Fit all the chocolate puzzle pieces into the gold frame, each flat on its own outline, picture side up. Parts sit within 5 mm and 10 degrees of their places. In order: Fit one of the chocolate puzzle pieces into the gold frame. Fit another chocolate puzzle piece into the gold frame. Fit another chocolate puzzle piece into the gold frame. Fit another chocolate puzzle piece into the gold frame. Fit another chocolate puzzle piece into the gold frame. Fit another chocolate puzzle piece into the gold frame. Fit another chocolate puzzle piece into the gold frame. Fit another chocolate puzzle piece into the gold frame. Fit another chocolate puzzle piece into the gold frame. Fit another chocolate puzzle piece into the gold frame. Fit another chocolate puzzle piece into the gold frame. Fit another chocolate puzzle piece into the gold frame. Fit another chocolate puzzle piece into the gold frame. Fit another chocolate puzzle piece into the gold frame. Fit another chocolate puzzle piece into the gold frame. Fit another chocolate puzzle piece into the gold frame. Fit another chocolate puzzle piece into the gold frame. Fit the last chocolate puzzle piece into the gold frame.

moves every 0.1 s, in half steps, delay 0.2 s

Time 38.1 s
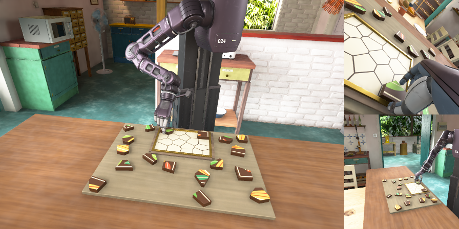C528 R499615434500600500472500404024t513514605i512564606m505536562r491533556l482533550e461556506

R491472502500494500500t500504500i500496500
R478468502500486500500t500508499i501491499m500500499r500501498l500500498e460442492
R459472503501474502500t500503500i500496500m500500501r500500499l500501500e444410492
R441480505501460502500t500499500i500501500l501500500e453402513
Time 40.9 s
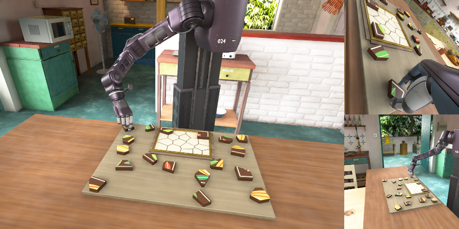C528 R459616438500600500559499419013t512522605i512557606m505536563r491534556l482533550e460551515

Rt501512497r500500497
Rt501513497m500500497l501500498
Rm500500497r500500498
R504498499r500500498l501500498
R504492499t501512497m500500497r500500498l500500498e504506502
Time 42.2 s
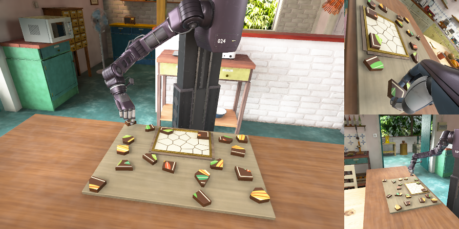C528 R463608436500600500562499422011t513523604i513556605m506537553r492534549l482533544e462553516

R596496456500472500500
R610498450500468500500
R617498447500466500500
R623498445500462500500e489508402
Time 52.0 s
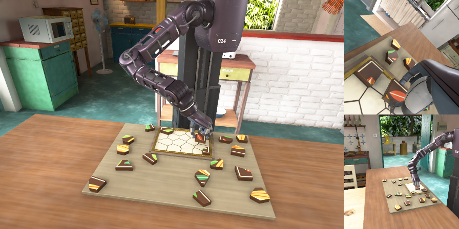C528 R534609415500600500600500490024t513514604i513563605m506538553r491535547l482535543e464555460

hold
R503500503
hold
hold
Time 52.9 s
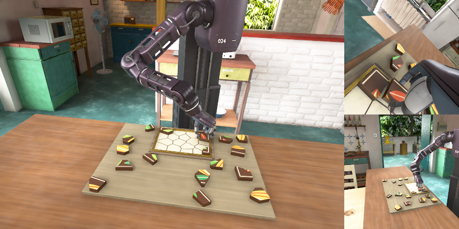C528 R537611418500600500600500491024t513514604i513563605m506538553r491535547l482535543e466557462

R501514502t502512498i501488498r500501500
R503512503
R505508506
R505504503
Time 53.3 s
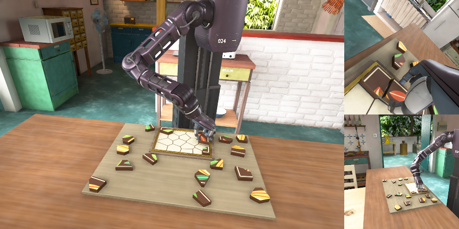C528 R537614418500600500600500491024t513514604i513563605m506538553r491536547l482535543e467558462

Rt501509499i501491499
Rt500503500i500497500
R500500500t500499500i500501500
Rt500497500i500503500
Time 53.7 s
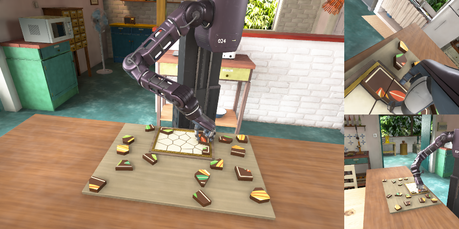C528 R537615419500600500600500491024t514514604i513563605m506538553r492536547l482535543e467559463

Rt500496500i500504500
hold
Rt500499500m500499502r500500501l500500501
Rt499500500i500501500m500499505
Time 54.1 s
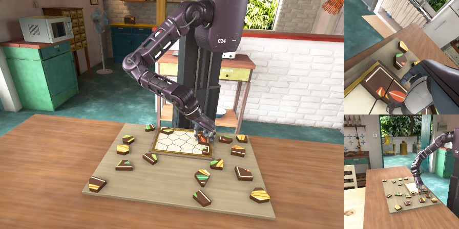C528 R537615419500600500600500491029t514511604i512566605m506538553r492536547l482535543e467559463

Ri500501500r500498505l500498504
Rm500500505r500499503l500499503
Rm500500505l501498505
Rr500499503
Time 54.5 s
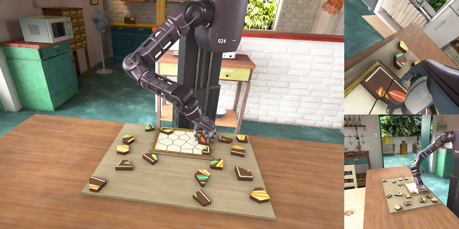C528 R537615419500600500600500491030t513510604i512568605m506537557r492535550l482534545e467559463

hold
Rr500499503
R503498500l500500501
R503494500r500500502
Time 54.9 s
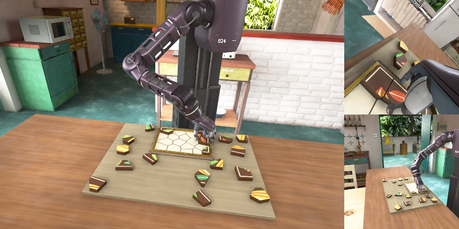C528 R537615419500600500600500491030t513510604i512568605m506537562r492534554l482532549e467559463

R501486502
R500478500m500500501
R496472498500502500500t500499500i500501500
R488468492500508500500
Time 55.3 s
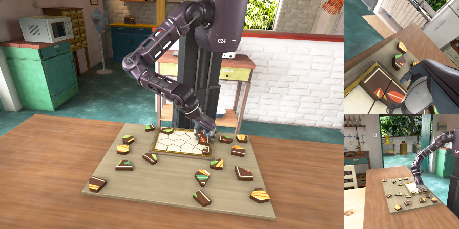C528 R537613419500600500600500491030t513510604i512568605m506537562r492533556l482532550e467558462

R475468482500516500500
R461476472500524500500
R445484462500532500500
R429494452500540500500
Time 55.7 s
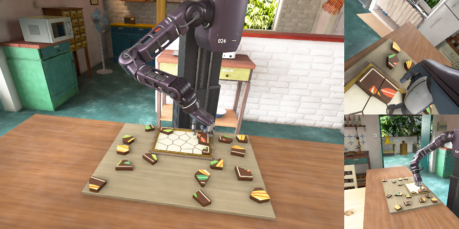C528 R534607416500600500599500484031t513509604i512569605m506537563r492533556l482532550e463554462

R415498441500550500500
R404500434500556500500
R392500426500562500500
R384500420500568500500
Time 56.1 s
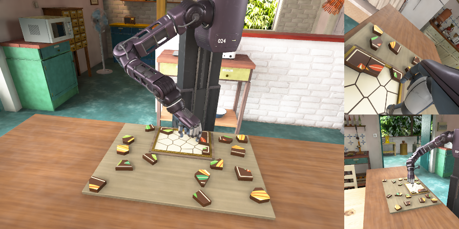C528 R519606406501600500590500456031t513509604i512569605m506537563r492533556l482532550e458548465

R380500415498570501500
R375500412500574503500
R376500413500574503500
R378500416501572502500
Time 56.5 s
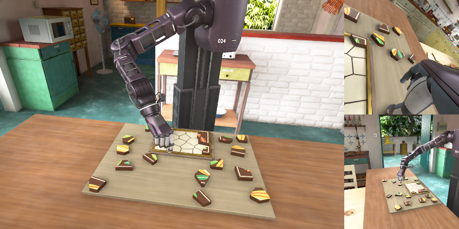C528 R496606390501600500561499421031t513509604i512569605m506537563r492533556l482532550e455545467

R384502420498568501500
R393506425498564501500
R407510435500556503500
R420514444500548503500
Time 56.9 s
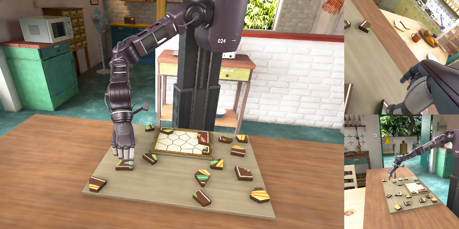C528 R471606374501600500518500402031t513509604i512569605m506537563r492533556l482532550e458547462

R435518453500540503500
R451518463500532503500
R465516474500524503500
R480512485500514503500
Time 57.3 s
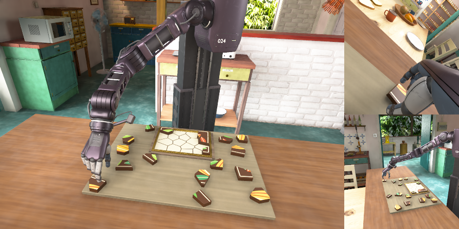C528 R455609363501600500486500401031t513509604i512569605m506537563r492533556l482532550e466550452

R491508492500508500500
hold
hold
hold
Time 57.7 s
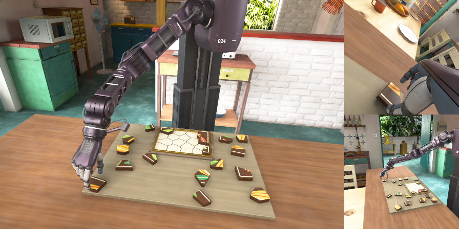C528 R451612360501600500477500403031t513509604i512569605m506537563r492533556l482532550e471551446

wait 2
R504506505
R504514505
R504518505
R504518502t500506500i500494500
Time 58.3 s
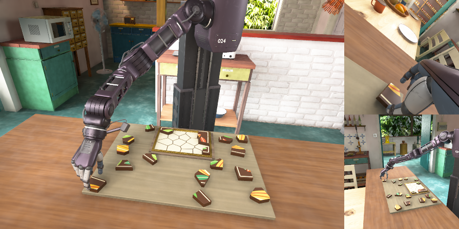C528 R451612360501600500477500403031t513509604i512569605m506537563r492533556l482532550e472551445

R503514503t500503500i500498500
Rt500507499i501493499m500500498r500501499l500501499
R501502502t500504500i500494500m499500500r500501500l500501500
Rt500504500i500495500
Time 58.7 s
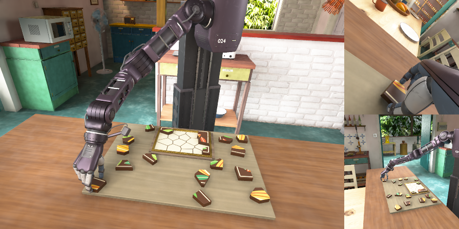C528 R451616360501600500477500403026t513512605i512566605m506537563r492533556l482532550e474552444

Ri500497500
R503498503t501508499i501493499m500500498r500500498l500500498
Rt501512498i501489498
Rm501500497l501500498
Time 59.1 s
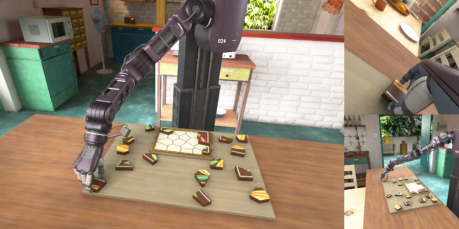C528 R451616360501600500477500403024t513514605i513564605m505536562r492534556l482533550e474552444

Rt500513498i501487498m500500497r500500498l501501498
Rr500500498
Rt501513498m500500497r500500498l500500498
R503498503r500500498l500500498
hold
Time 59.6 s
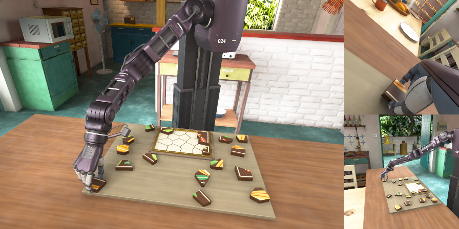C528 R451616360501600500477500403022t512515604i512563605m505537558r492534552l482534547e474552444

Rm500500498r500500498l500500498
hold
Rm500500498r500500498l500500498
hold
R503496503
R503492503m500501499r500501499l500501499
R503482503
R504472502
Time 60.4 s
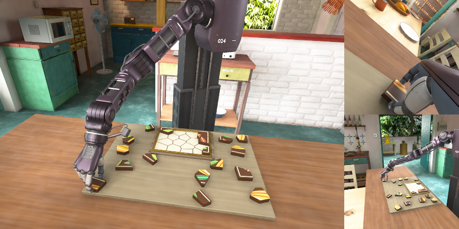C528 R451616360501600500477500403022t513515604i512563606m505537554r492534548l482534543e474552444

R508464506
R514462514500498500500m500500499r499501499
R525464524
R537472535500496500500
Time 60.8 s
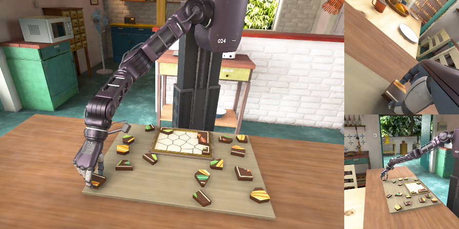C528 R452612361501600500477500403023t513515604i512563606m505538553r492535548l482535543e471551447

R551482549500496500500
R565490560500494500500
R577496571500494500500
R589498582500492500500
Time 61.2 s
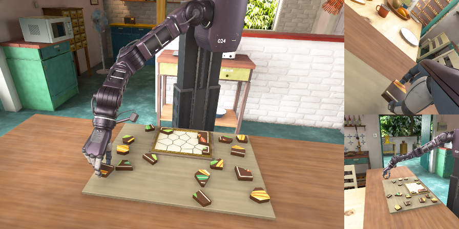C528 R458607367500600500479500402023t513515604i512563606m505538553r491536547l482535543e463550456

R598500590502492499500
R606500596502492499500
R610500601502492499500
R613500604500492500500
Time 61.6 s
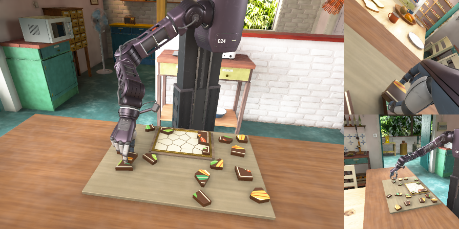C528 R475606382500600500483500401023t513515604i512563606m505538553r491536547l482535543e458551469

R615500604500490500500
R612502600502490499500
R605502595502492499500
R598506587502492499500
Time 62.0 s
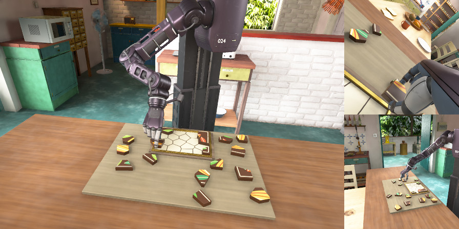C528 R496606402500600499489499401023t513515604i512563606m505538553r491536547l482535543e460558482

R589508579502492499500
R578512568502494499500
R562514555500496500500
R551516543500496500500
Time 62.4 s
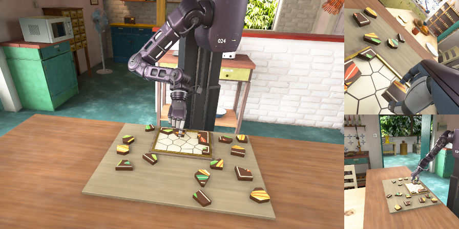C528 R515607420500600500494500400023t513515604i512563606m505538553r491536547l482535543e468566491

R537514532
R524510519
R513506510502498499500
hold
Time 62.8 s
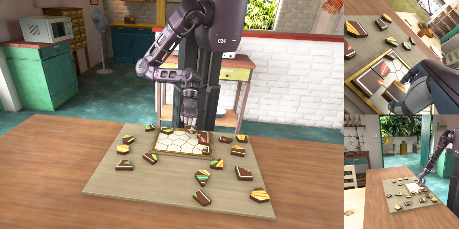C528 R525609429500600499497499400023t513515604i512563606m505538553r491536547l482535543e474571497

hold
hold
hold
hold
R500502497
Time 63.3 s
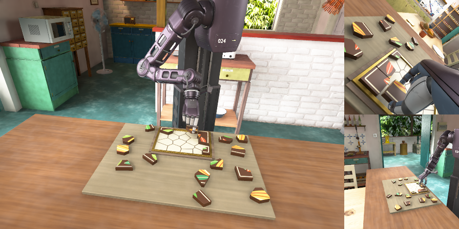C528 R527610430501600500498500400023t513515604i512563606m505538553r491536547l482535543e475572498

hold
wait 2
R503502500
R503506500
R503510500
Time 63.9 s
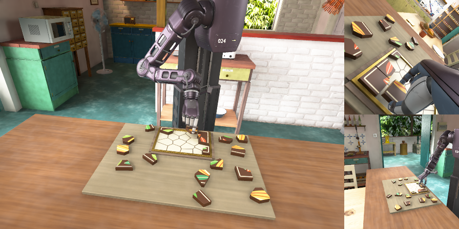C528 R527611430501600500498500400023t513515604i512563606m505538553r491536547l482535543e475572498

R503514500
R503516500
R503514500
R504510502
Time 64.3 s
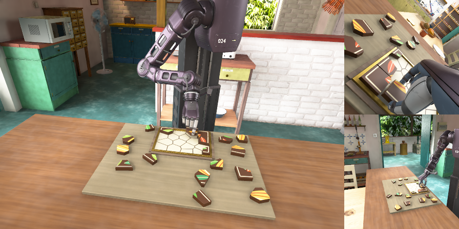C528 R527613430501600500498500400023t513515604i512563606m505538553r491536547l482535543e475572498

R508506504
R507504502
Rt500509498i501490498
R502502499t500503500i501497500
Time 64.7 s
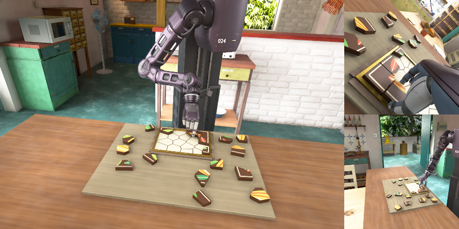C528 R527615431501600500498500400023t513515604i512563606m505538553r491536547l482535543e476572499

Rt500499500i500501500
Rt500497500i500504500
Rt500496500i499505500
Ri500503500
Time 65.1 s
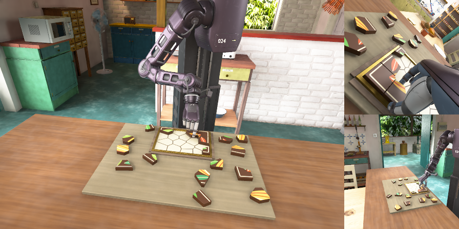C528 R527615430501600500498500400025t513514605i513564606m505538553r491536547l482535543e476573499

Rt500498500i500502500m500499503r500500501l500499502
Rm500500505r500499503l500499503
Rm500500506r501497504l501498504
Rm500500505r500499505l501499504
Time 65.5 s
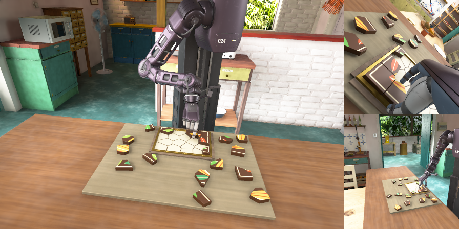C528 R527615430501600500498500400030t512510605i512568606m505537554r491536548l482535543e476572499

Rm500500505l500500503
Rr500500503l500500503
Rr500500502
Rm500500501r500500502
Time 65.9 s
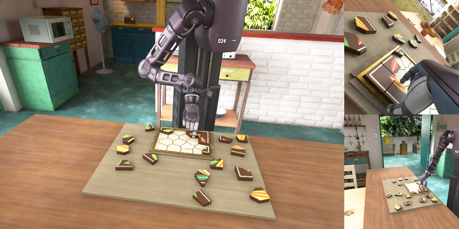C528 R527615430501600500498500400030t513510604i512568606m505537561r491534553l482533548e476572499

R503498500
R503494500r500500501l500500501
R503486500
R503478497498498501500e493496488
R506472492498494501500t500497500i500503500e488496476
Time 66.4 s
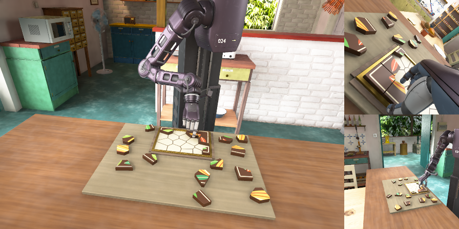C528 R527614431501600500498500400030t513510604i512568606m505537562r492534555l482533550e476572499

R514468483500486500500e486496462
R523470468501474502500t500497500e485494442
R534476451501460502500
R547486432500444500500
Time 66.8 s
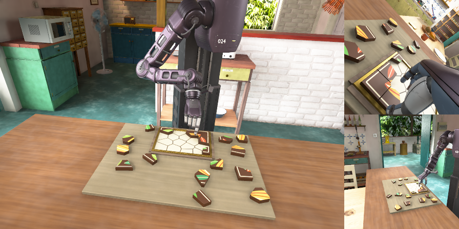C528 R529609428501600500504500400033t512508604i512571606m505537562r492534555l482533550e475572495

R557494419500432500500
R565498407500422500500
R571500397500416500500
R574500392500410497500
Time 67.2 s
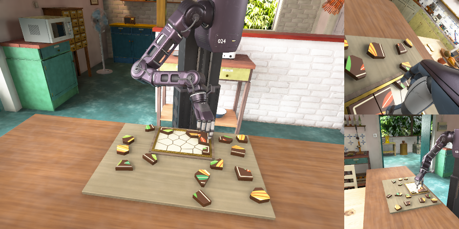C528 R538606415500600500542500409034t512507604i512571606m505537562r492534555l482533550e472569476

R572502393500412497500
R568506397499416498500e581476388
R566512404499422498500
R557514421499432498500
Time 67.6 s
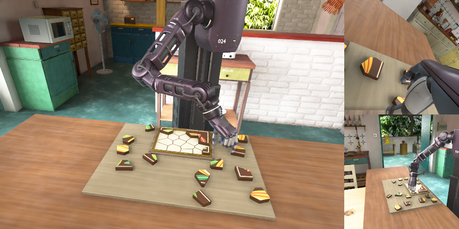C528 R552607394499600501586501448034t512507604i512571606m505537562r492534555l482533550e479562450

R547516438499446498500
R534514456499460498500
R522512474499474498500
R511506488497486500500
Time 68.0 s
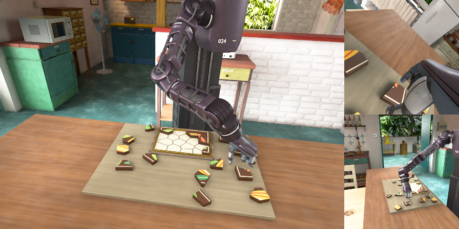C528 R562610379500600501599500489034t512507604i512571606m505537562r492534555l482533550e498559433

R503502497
hold
hold
hold
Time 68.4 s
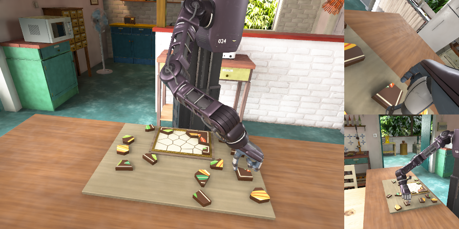C528 R564611376501600500600499498034t512507604i512571606m505537562r492534555l482533550e506557429

hold
hold
R501498504
hold
R501498504
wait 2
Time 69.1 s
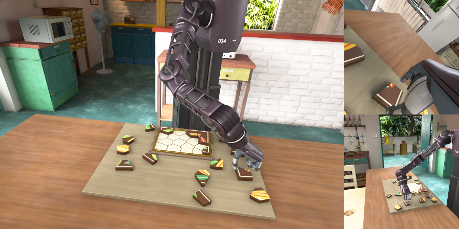C528 R564611376500600500600499498034t512507604i512571606m505537562r492534555l482533550e506557429

hold
R500508503
R500516503
R501522502
R501520502t500505500i500495500
R501514502i500490500
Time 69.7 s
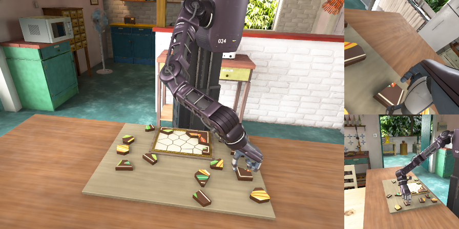C528 R564613376501600500600499498034t512507604i512571606m505537562r492534555l482533550e507558430

R501508502t500505500
Rt500504500
Ri501496499
Rt500509499i501492498m500500498r500500499l501500498
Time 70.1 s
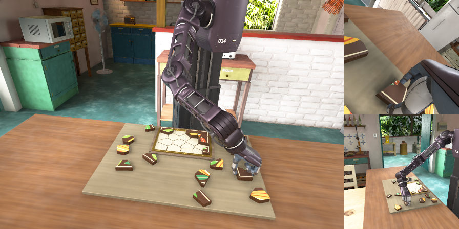C528 R564616376501600500600499498028t513510605i512565606m505537562r492534555l482533550e508558430

Rt501513499i502488498m500500497r500500497
Rt501513498
Rt501513498i501487498m500500497l501500498
Rr500500498
R501498502m500500497r500500498l500500498
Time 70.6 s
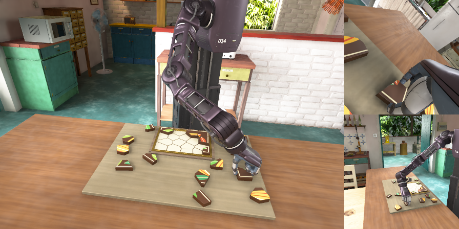C528 R564616376500600500600500498026t513512604i513564605m505537559r492534553l482533548e508558430

R501494502
R500484503m500500497r500500498l500500498
R500472503
R494464505
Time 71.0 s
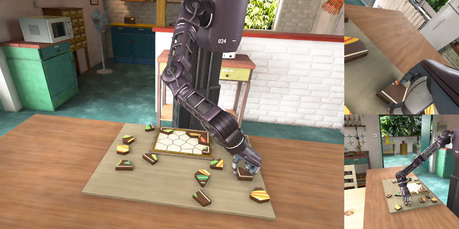C528 R564616376500600500600500498026t513512604i512564605m505537556r492534551l482533546e508558430

R485460510m500500498r500501498l500501498
R468466518500502500500
R452472527
R434482534500502500500
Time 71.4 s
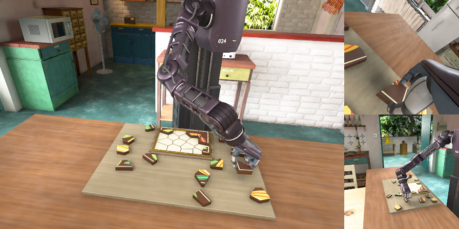C528 R562609377500600499600500498026t513512604i512564605m505537554r492534549l482534544e504557430

R420490541500504500500m500501499r500501499l500501499
R405498548
R393500555503504500500
R387500558503504500500
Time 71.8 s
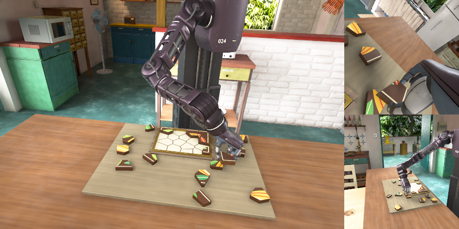C528 R548606384500600499600500495026t513512604i512564605m505538553r492535548l482535543e490557435

R381500560500506500500
R385500559500504500500
R388504556500504500500
R396508553501504502500
